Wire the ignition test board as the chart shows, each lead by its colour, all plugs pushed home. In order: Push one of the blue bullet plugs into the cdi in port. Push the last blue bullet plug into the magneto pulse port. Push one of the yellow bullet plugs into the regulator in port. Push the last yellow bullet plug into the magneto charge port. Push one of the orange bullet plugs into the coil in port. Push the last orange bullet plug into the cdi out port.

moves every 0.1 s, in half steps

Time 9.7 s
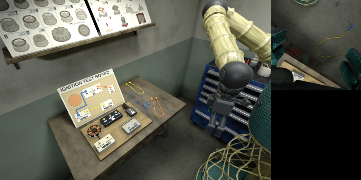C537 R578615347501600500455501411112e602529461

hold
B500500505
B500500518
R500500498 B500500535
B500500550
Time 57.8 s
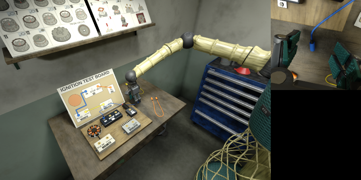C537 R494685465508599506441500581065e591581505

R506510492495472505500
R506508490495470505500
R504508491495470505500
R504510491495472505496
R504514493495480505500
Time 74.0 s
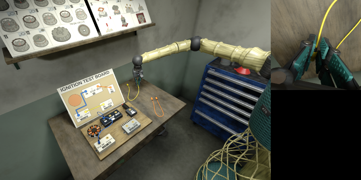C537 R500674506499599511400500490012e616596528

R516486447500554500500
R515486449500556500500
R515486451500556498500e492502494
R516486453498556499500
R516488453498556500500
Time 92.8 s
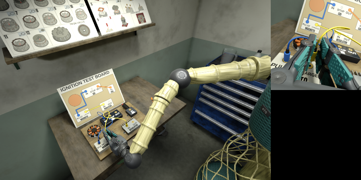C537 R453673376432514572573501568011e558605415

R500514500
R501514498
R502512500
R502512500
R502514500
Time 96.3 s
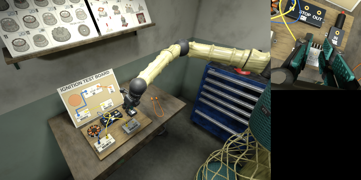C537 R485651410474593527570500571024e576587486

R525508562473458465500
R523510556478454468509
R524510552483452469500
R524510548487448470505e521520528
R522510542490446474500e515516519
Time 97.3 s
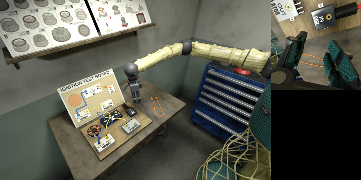C537 R499657435512599502481500598046e589593504

R531510536502440500500
R533510535502440500504e530506532
R533512535502440500500
R535514537500440500504
R536514539500440498500
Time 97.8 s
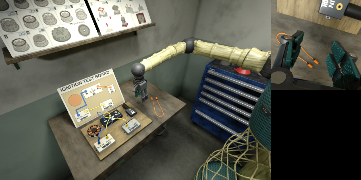C537 R507660445508599509431499573060e598594513

R536516539501440498500
R538520540502440500500
R539520542500442500500e546508539
R542522548500442500500e553514541
R543528552500442500503
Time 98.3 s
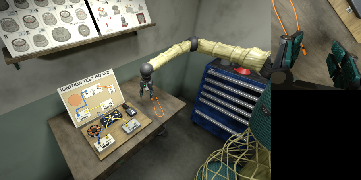C537 R518665456503599512403500526060e610595523

R543536554500442500500
R544546555501446498500
R537554553501458498500
R532560548500472500500e548522528
R520556532500488500500
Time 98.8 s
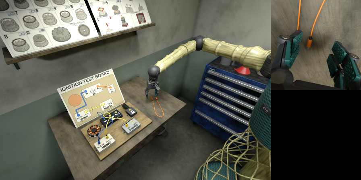C537 R528678471498599512401500483063e625598533

R509542514
R500518502
R501506498500500500500
hold
hold
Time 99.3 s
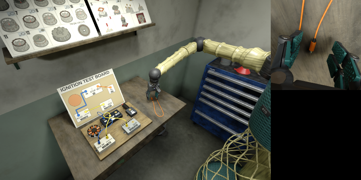C537 R529684473498599512402500482063e626600533

hold
hold
hold
R499498496
hold
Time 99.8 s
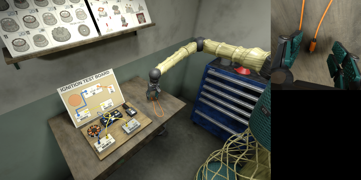C537 R529684473498599512402500482063e626600533

hold
hold
R506510499500498500471
R512520499500496500466
R510524500500496500500
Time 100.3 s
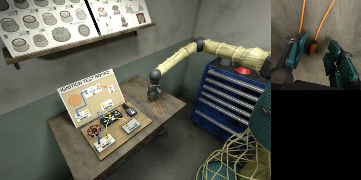C537 R530686472498599512402500480034e626600534

R504520499500498500492
R501518498
R500518498
R500516498500500500497
R500514498
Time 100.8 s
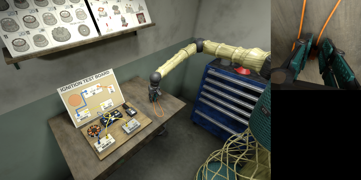C537 R531692472498599512402500479024e626602533

R500510500
R500506500
R500506500500500502476
hold
hold
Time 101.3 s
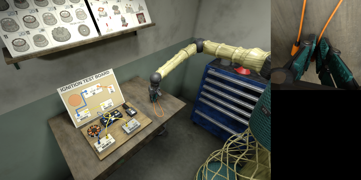C537 R531693472497599512402500479012e626602533

hold
hold
hold
R499478496e502496501
R496452493500504500500e502492501
R489440490500520500500
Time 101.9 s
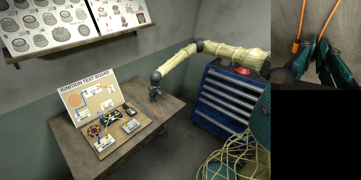C537 R531688472497599512402500480012e626601533

R484446485500538500500
R478456485500550500500
R476464485500554498500
R476470487500554498500
R477474489500552500500
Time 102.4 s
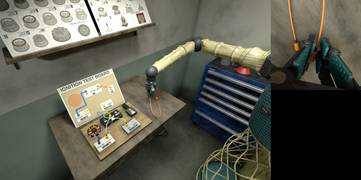C537 R525677469503599511403500524012e620598530

R477476489500552502500e478502487
R477478489500552500500
R477480491500552500500
R475480491500552500500
R477482491500552500500
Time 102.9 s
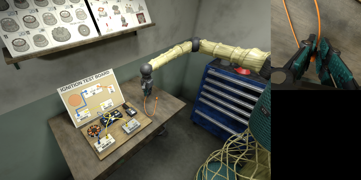C537 R519671466508599509426500567012e614597526

R477482491500554502500
R479484490500554502500e485502489
R480486492500552500500e485506487
R480486492500552500500e485504489
R478486493500552502500
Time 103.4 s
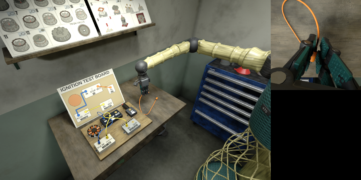C537 R513667464511599504467500594012e609597523

R479490490499552504500
R479482490498552509500
R483486490499550515500
R483484490501548520500
R483484488502546526500e517502512
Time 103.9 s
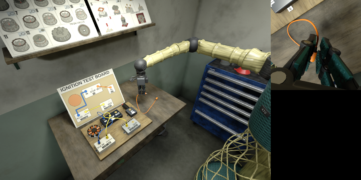C537 R507663462502600500514499599012e609596523

R485486487507544529500
R486486483510540535500
R485488479515534538500
R482486475518524541500
R481488474522514542500
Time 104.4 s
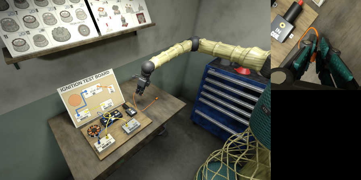C537 R503660458473595515546500589012e611595524

R483488469523506546500
R483490469525502545500e490516492
R483494469527500547500e485524487
R482500467527500547500e480522484
R482500465527498547500e475520479
